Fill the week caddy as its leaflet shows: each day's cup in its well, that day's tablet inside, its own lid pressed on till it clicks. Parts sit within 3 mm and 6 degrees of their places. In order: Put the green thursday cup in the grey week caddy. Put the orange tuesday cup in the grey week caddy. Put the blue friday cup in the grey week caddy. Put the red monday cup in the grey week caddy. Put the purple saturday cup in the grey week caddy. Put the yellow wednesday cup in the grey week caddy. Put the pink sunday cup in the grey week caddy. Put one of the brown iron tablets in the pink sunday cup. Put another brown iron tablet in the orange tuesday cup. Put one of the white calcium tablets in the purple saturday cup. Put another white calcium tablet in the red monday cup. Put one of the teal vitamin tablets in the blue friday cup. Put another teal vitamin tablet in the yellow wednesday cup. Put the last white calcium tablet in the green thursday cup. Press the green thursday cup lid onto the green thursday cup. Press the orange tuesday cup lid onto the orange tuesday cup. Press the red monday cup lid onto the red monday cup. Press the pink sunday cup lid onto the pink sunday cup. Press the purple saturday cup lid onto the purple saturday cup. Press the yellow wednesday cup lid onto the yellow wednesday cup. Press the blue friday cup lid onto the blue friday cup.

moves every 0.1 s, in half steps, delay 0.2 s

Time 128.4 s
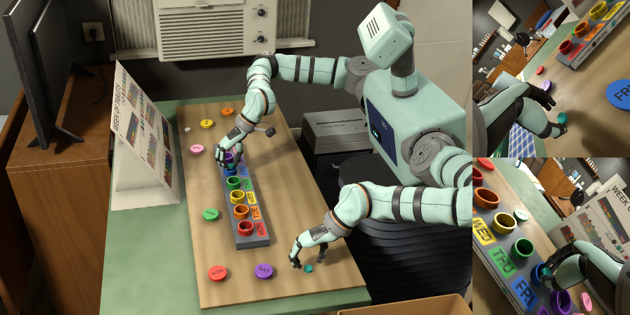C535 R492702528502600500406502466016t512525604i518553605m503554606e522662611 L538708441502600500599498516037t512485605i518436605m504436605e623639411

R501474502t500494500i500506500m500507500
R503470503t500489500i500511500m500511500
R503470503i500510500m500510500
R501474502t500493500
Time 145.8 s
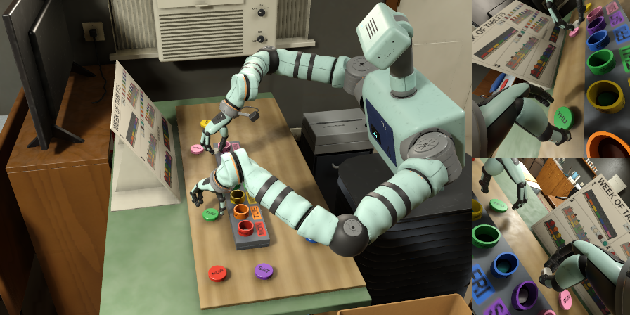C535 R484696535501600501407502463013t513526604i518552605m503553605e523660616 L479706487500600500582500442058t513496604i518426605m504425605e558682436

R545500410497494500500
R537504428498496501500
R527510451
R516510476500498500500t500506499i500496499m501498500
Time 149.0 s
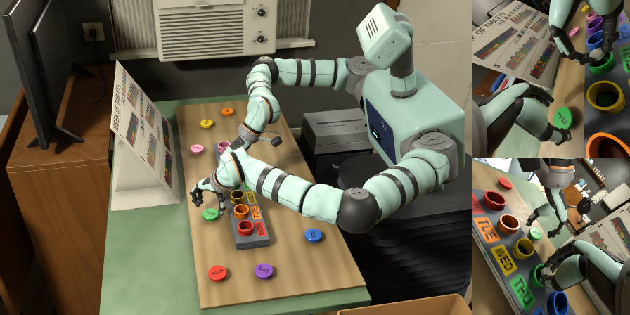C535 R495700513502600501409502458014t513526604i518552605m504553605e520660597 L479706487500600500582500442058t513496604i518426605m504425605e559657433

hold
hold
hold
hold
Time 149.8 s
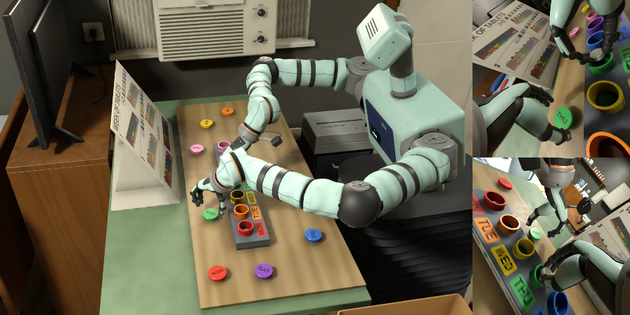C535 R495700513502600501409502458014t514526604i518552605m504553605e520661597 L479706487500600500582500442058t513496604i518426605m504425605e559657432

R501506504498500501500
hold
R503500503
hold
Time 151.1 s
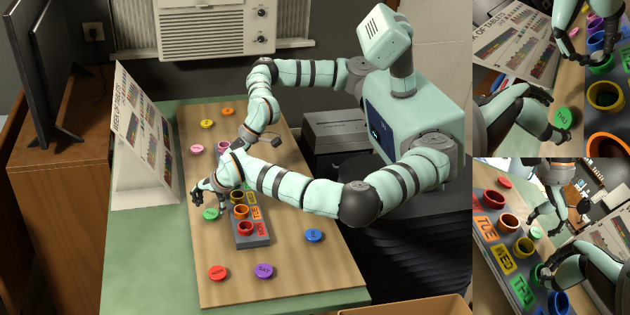C535 R495701513501600501409501458018t513524604i518554605m504556605e520661598 L479706487500600500582500442058t513496604i518426605m504425605e559657433

R501468502i500510500m500509500
R503474500
R503484500t499497500
hold
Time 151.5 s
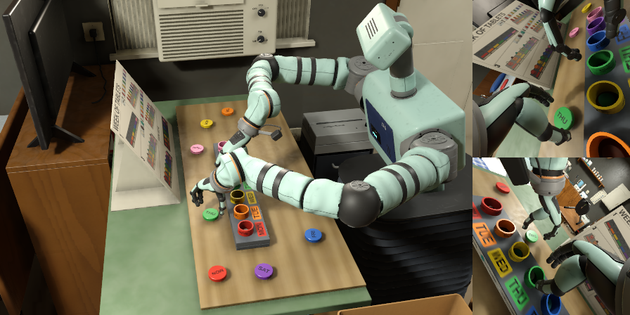C535 R495695513501600501409501458039t513514604i518566605m504566605e521657597 L479706487500600500582500442058t513496604i518426605m504425605e559657432

R503496503
Rt500499500
R500498500t500498500i500502500m500502500 L504492502
R488500495t500492500i500508500m500508500 L507468499
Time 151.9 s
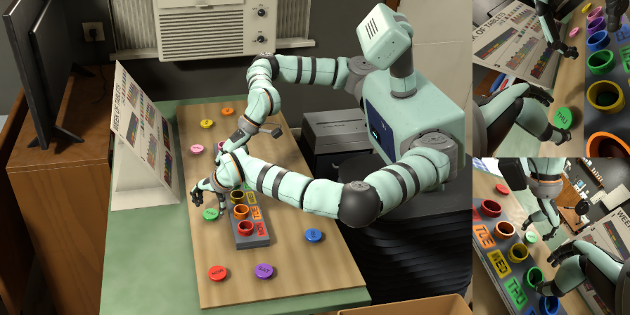C535 R495694513501600501409501458041t513512604i518566605m504566605e521657597 L479706487500600500582500442058t513496604i518426605m504425605e559657432

R477502488498500501500t500487500i500513500m500513500 L513444494
R469510484t500488500i500512500m500512500 L537442482
R466518484 L560452469e546470462
R474520485500500503500 L563472466e551476461
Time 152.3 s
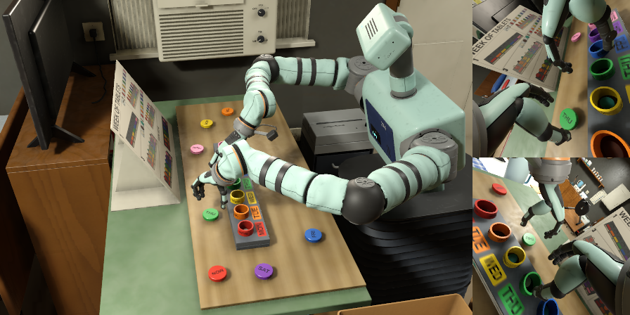C535 R491695511501600500409501458060t512504605i518576606m503576605e520658596 L481698486500600500582500442058t513496604i518426605m504425605e560654432

R482518491498500504500 L554490474502502499500
R492520496 L531498487
R498522501
R501522504
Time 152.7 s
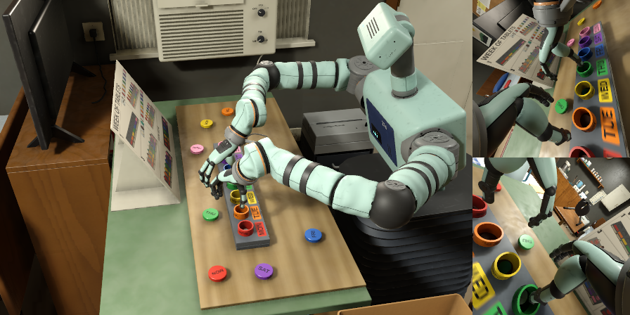C535 R485700508500600500409500458070t512498604i518581605m503581605e521662592 L493694479499600500581501442058t513496604i518426605m504425605e571649423

R503522503
R503518500
R504514502
R502506506
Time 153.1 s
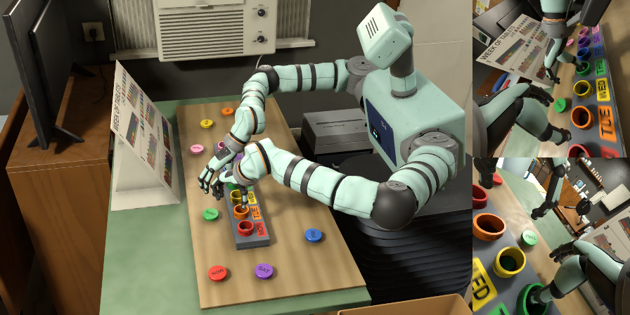C535 R485706508500600500409500458070t512498604i518581605m503581605e520665592 L493694479500600500581500442058t513496604i518426605m504425605e572649422

R500502510
R499502511
R498500510
R498498507
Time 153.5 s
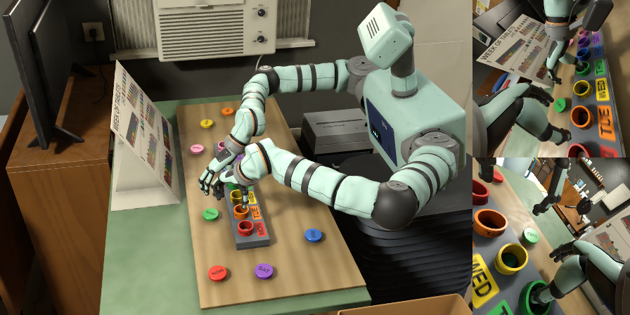C535 R485707509500600500409500458071t513497604i518581605m503581605e520666593 L494694479500600500581500442058t513496604i518426605m504425605e572649422

R501492504
R503480503
R503466503
R503458503
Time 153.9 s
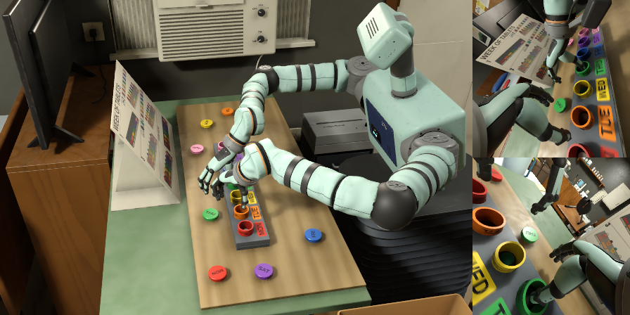C535 R485706510500600500409500458070t513498604i518581605m503581605e520666593 L493694479500600501581500442058t513496604i518426605m504425605e572649422

R503454503
R501462502
R501474502
hold
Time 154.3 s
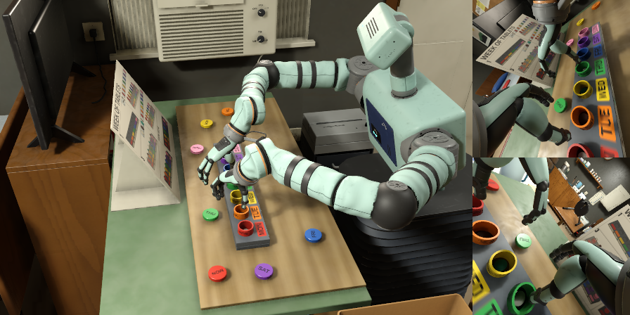C535 R485698510500600499409499458070t513498604i518581605m503581605e520662593 L494694479500600500581500442058t513496604i518426605m504425605e572649422

R503492503
hold
hold
R503498532500502500500t500503500i500497500m500497500 L479500515
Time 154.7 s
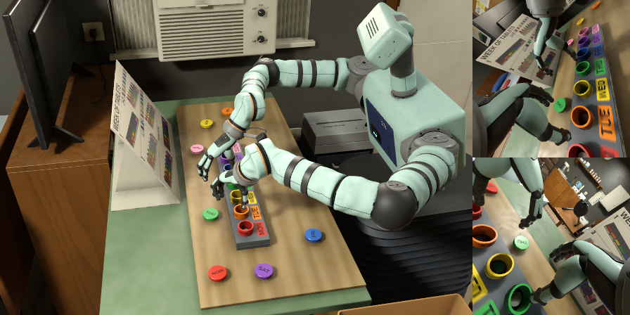C535 R484695510500600500409500458070t513498604i518581605m503581605e521660593 L494694479500600501581500442058t513496604i518426605m504425605e572649422

R505498566500504500500t500505500i500495500m500495500 L455508527
R504500590499504498500t500505500m500495500 L443524537
R503500604499506498500i500499500m500499500 L441538539
R505498610502508499500t500507500i499496500m500498500 L461544525
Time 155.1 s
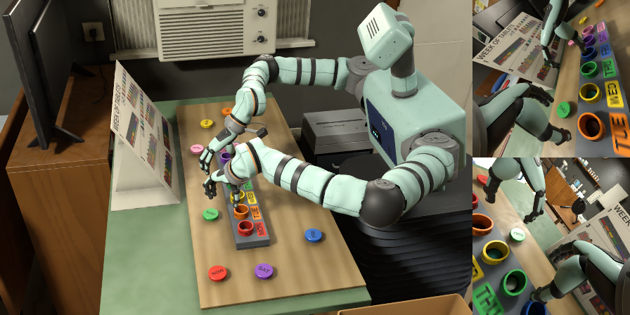C535 R485696519499600499408499460063t513501605i518577605m503577605e521660600 L487696483500600501581500442058t513496604i518426605m504425605e567650426

R507498609502508499500t500502500i500498500m500499500 L486544511
R507496606502506499500t500506500i500495500m500497500 L500526503
R507496606502506499500t500498500i500501500m500499500
R507498609502506499500i500501500
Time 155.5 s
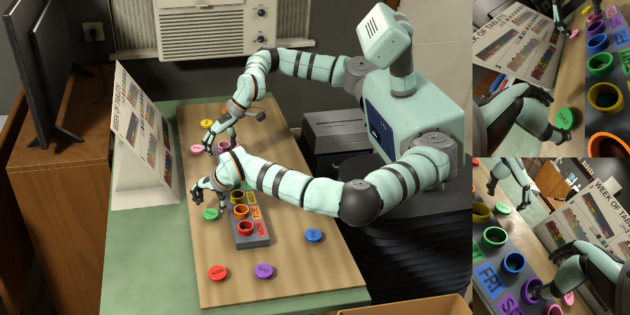C535 R485696542499600499406499465056t513506605i518574605m503575605e524660621 L479706487501600500581500442058t513496604i518426605m504425605e559656432

R505500610502506499500
R505500610502508499500
R504498608502508499500
R506498607502506499500
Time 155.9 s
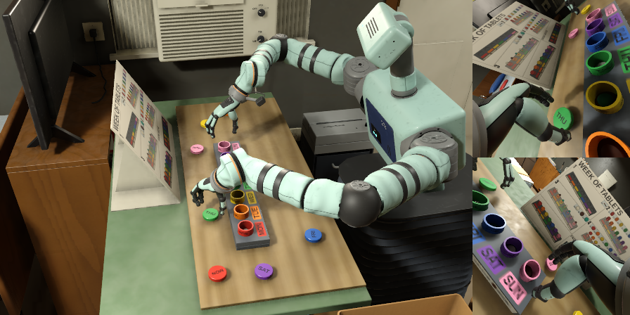C535 R486696566499600499405499469057t513505605i518574605m504574605e535659641 L479706487500600500581500442058t513496604i518426605m504425605e559657432

R506498607500506500500
R506498607500508500500
R506498604502508499500
R506498604502506499500
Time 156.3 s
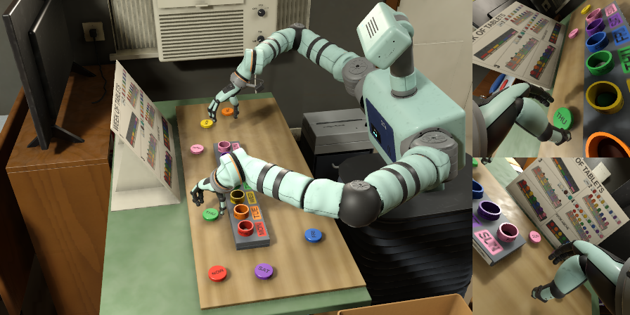C535 R487697590499600499403499474057t513505605i518574605m503574605e551655657 L479706487500600500581500442058t513496604i518426605m504425605e559657432

R506502604502506499500 L502498499
R506512601500508500500
R504524593500508500500
R503538563
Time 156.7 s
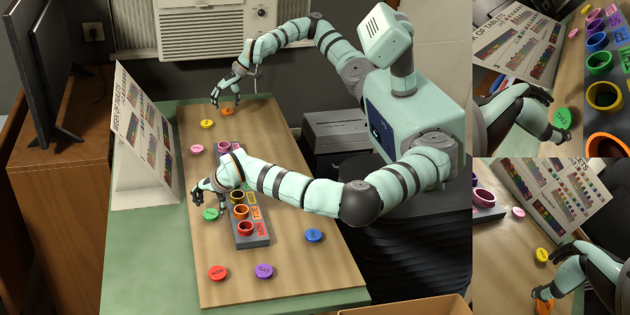C535 R488698613500600499402500479057t513505605i518574605m503574605e567648665 L479706487500600500581500442058t513496604i518426605m504425605e559657432

R503544529500504500500
R503528510
R503506500
hold
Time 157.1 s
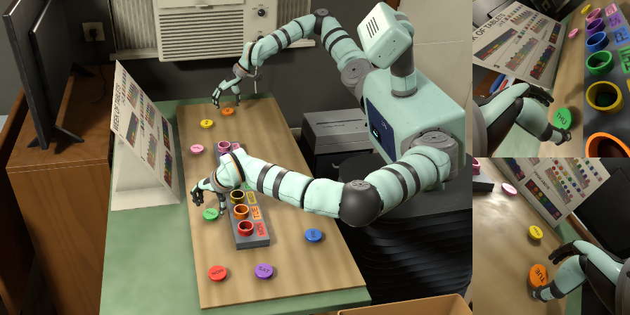C535 R488706625500600499401500483057t513504605i518574605m504574605e574645666 L479706487500600500581500442058t513496604i518426605m504425605e559657432

hold
hold
hold
R502496496 L502498496
hold
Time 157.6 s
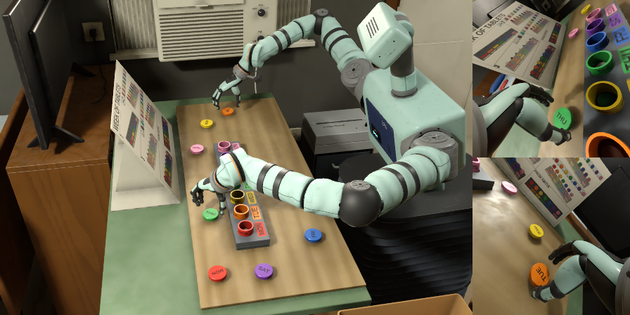C535 R488707625500600499401500483057t513504605i518574605m504574605e574645667 L479706487500600500581500442058t513496604i518426605m504425605e559657432

hold
hold
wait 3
L503514500t500494500i500506500m500506500
L503530500t500488500i500512500m500511500
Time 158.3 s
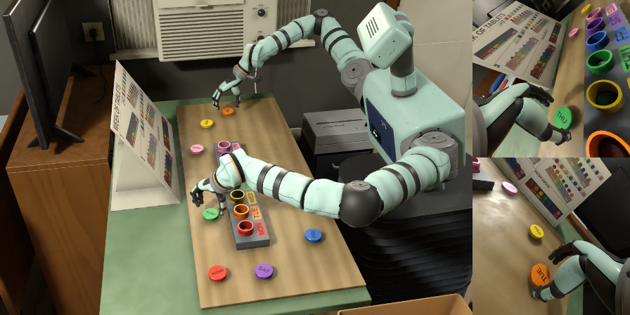C535 R488707625500600499401500483057t513504605i518574605m504574605e574645666 L479706487500600500581500442058t513496604i518426605m504425605e559657432

L502526499t500488500i500512500m500512500
L503514497t500498500i500501500m500501500
Lt500495500i500503500m500501500
Lt500490499i500505499m500501499
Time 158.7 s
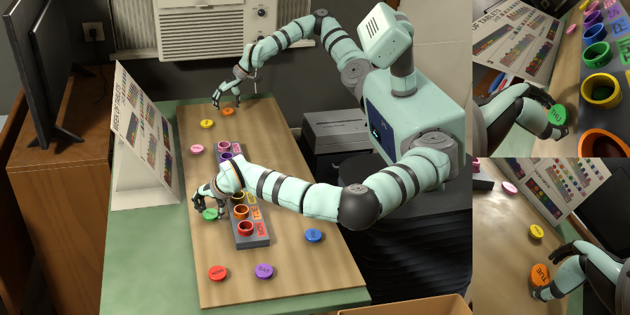C535 R488707625500600499401500483057t513504605i518574605m504574605e574645666 L479711487500600500581500442040t513487604i518435605m504434605e559659432

Lt500489498i500507499m500504499
Lt500489498i500508499m500505499
hold
L503492500
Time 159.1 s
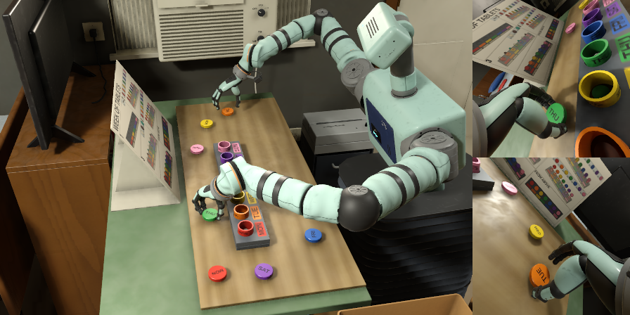C535 R488707625500600499401500483057t513504605i518574605m504574605e574645666 L479712487500600500581500442038t513485604i518436605m504434605e559660432

L503472500t501490499
L503450500500498500500
L509432511500490500500
L519428526500482500500e500448510
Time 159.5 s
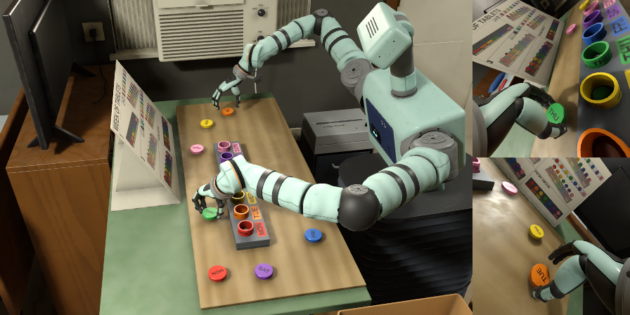C535 R488707625500600499401500483057t513504605i518574605m504574605e574645666 L479708487500600500581500442037t513485604i518436605m504435605e559657432

L532444548500476500500
L544468572500474500500
L549486581500474500500
L549496581500474500500
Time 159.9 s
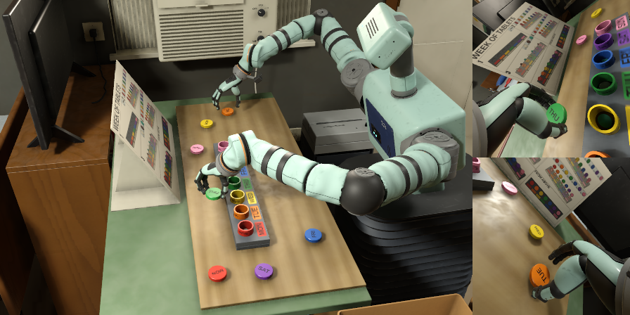C535 R488707625500600499401500483057t513504605i518574605m504574605e574646666 L483696493500600500588500452037t513485605i518436605m504435605e560648434

L541504565500478500500
L530510545502484499500t502489498
L516510523502492499500
L507508505
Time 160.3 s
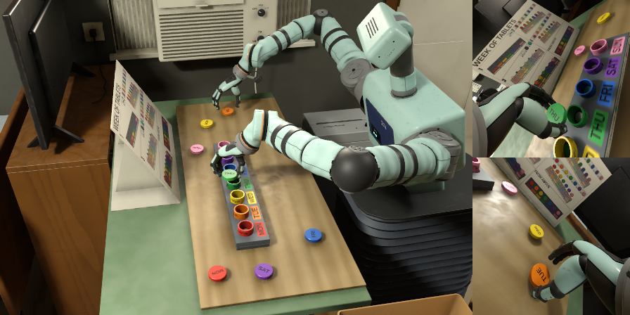C535 R488707625500600499401500483057t513504605i518574605m504574605e573646666 L493696510499600500595500470037t513485605i518436605m504435605e556641441

L503506497
L502502499
L502500499
hold
